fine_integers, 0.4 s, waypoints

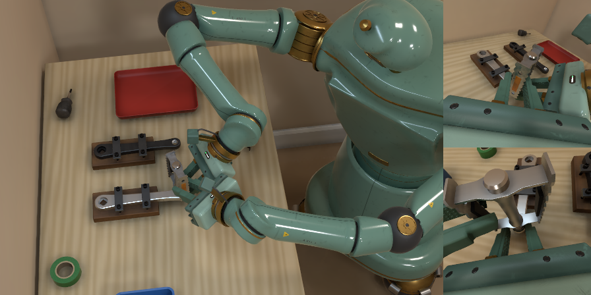R 617 -251 844, 63 -32 -70, -45 -89 1, 27. L 641 -229 903, -6 -92 -38, -100 6 0, 22. Camera 1229 377 2216, -44 -37 -81, -62 78 -2
61673,-25099,84438,26700,-6241,11086,2676,64120,-22850,90276,14406,-15236,9585,2186

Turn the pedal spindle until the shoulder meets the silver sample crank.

61505,-25937,84394,29545,3016,12005,2676,61563,-22277,90526,16370,-13766,10947,1978
